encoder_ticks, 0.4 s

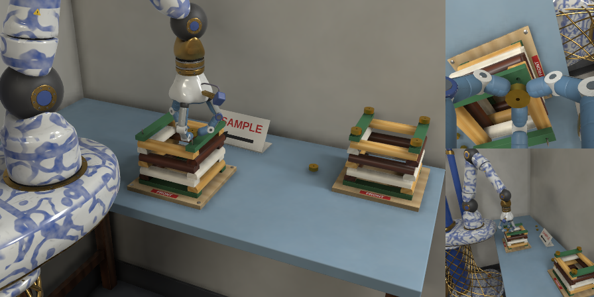R joints 10 9 -18 134 5 38 -172, 337 -142 965, 0 0 -100, -77 63 1, 20, tips 0 -20 132, 14 8 132, -16 9 132. Torso joints 563. Base. Camera -430 -826 1463, 70 55 -46, 61 -79 0
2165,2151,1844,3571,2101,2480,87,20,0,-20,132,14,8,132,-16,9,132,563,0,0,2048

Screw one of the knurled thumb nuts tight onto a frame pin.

2206,2168,1885,3578,2098,2453,86,5,0,-18,131,11,8,130,-13,8,130,563,0,0,2048
